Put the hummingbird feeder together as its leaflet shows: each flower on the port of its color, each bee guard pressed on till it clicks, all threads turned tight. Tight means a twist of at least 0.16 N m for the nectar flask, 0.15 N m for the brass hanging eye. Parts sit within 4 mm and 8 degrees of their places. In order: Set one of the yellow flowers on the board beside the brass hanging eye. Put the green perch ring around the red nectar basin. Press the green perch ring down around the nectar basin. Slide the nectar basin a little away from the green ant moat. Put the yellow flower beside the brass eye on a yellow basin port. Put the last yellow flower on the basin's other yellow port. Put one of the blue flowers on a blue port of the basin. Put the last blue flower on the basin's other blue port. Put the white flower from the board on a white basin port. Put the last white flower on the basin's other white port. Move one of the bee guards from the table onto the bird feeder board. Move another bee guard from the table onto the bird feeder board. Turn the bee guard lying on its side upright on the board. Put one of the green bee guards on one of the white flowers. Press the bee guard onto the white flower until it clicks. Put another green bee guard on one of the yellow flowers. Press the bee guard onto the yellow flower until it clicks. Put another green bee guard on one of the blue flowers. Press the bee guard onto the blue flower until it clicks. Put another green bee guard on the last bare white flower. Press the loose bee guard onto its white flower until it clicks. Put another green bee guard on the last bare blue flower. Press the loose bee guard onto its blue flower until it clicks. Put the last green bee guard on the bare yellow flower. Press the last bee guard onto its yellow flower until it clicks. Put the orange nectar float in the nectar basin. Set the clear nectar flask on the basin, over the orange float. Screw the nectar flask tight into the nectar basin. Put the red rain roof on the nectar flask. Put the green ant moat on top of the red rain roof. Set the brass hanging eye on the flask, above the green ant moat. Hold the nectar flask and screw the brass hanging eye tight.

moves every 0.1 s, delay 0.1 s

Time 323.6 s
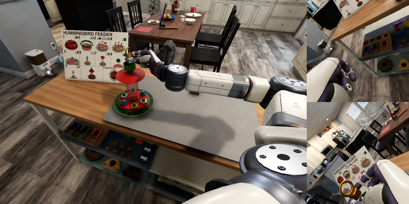C543 R476565386402505521521499598010t515529624i515563625m507545563r490543556l478542551e595569328 L372616268499600509513509401023t517480606i516427608m506456574r490460566l479461559e375552159 E467544

R500509500t500509498e498511498
R500511500e500512497
R500510500e499509498
R500506500
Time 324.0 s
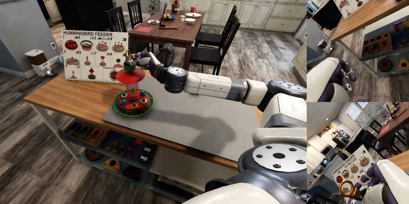C543 R475568386402505521521499598010t515529624i515563625m507545563r490543556l478542551e595572328 L372617268499600509513509401023t517480606i516427608m506456574r490460566l479461559e375552159 E467544

hold
R499503500499500500500
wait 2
Lt500500501i500499502m500500501
Lt501505508i500492510m499499512r500501505l500501501
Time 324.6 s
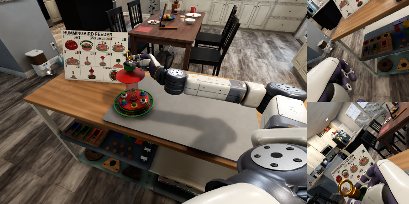C543 R475569386402505521521500598010t516529624i515563625m507545563r490543556l478542551e594573328 L372616268499600509513509401023t517480606i516427608m506456574r490460566l479461559e374552159 E467544

R500502501 Lt501515516i501480517m498486535r499497527l501503514
Lt500526516i503474514m498463547r496472551l499491538
Lt499526509i504480507m499443538r495439549l493458547
Lt498517501i504491500m500457517r497440528l491437530
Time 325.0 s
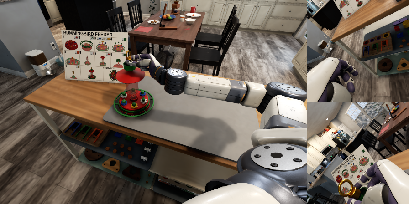C543 R476569386402505521521500598010t516529624i515563625m507545563r490543556l478542551e594573328 L372617268499600509513509401066t517500624i518402625m504435617r488449607l479461587e375552159 E467544

Lt498508499i502495499m500474502r501464506l494448507
Li501497499m500488499r502485498l499474495
Lr501492499l501490495
Rt498509497 Ll500494497
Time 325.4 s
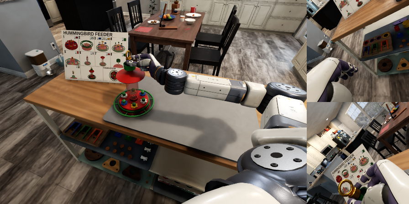C543 R476569386402505521521500598010t516529624i515563625m507545563r490543556l478542551e594573328 L372616268499600509513509401096t515512623i521396625m504396625r487398622l472401605e375552159 E467544

Rt499504499i501496499 L505498507501500497500t500493501i500505501m500505500r500504500l500503502
Rt501500500i500499500 L513494519502499492500t500491501i500505501m500505500r500504500
R506500499t500498500i500502500e505502495 L523489534503498487500i500503500m500505500r500504500l500503502
R518495496t500496500i500504500e516498487 L531486544504498483500m500505500r500504500l500501501e483517534
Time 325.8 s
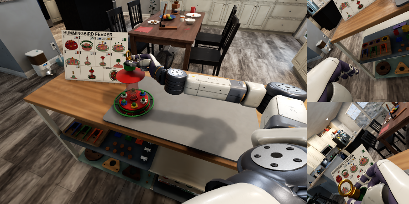C543 R476569386402505521521500598011t517528624i516564625m507545563r490543556l478542551e594573328 L376615272505599511514510401088t515504624i521404627m504399625r488398622l472402606e373554161 E467544

R531490494i500504500e526489480 L536485550505498480500
R538486493t500497500m500499502r500499502l500499501e532479476 L537485551505498480500t500499500i501493498m499500500r500504500
R529485495503496494500t499498500m500498506r500498503l500498504e525474481 L537487550505498480500t500495501i500495499m499500500
R510485500507491485500i500502500m500498507r500496505l501498506e512479492 L534488548505498481500t500501500m500501500
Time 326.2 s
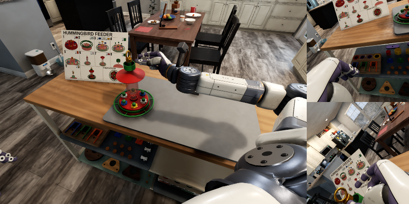C543 R488565383402507520520499598017t516524624i515568625m507544565r490542558l478541552e605567319 L392609294533593517520511403084t515501624i521402627m504402625r488403622l472403606e366563180 E467544

R496485504511488478500m499499507r500499506l500499504 L532490545505498481500i500499499
R492486506512487477500m499500506r500500504l500500502 L529491541504498483500t500503500i500500499
R493486506512487477500r500501503l500500502 L528492538504498485500t500501500i500502499
R493487505512487477500r500500502 L527492536504498486500t500498500i500498500
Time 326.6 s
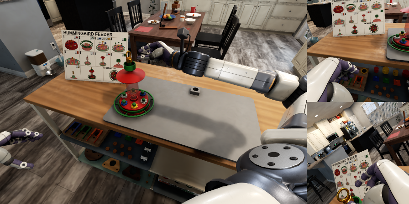C543 R487561385406533507501482598018t515524624i516570625m506543573r490541563l478540556e605561321 L405605310553582523525511404085t515503625i521402626m504404625r488403622l472403606e364569195 E467544

R490487504512487476500r500500502 L528493538505498485500t500493501i500501501m500502500
R488487504513487475500r500500502l500500502 L529493541505498484500t500501500i500502500m500501500e503515537
R486486505514485472500m500500501 L532493545505498482500t500502500m500499500
R485486506515483470500l501500501 L535493549505497481500m500499500
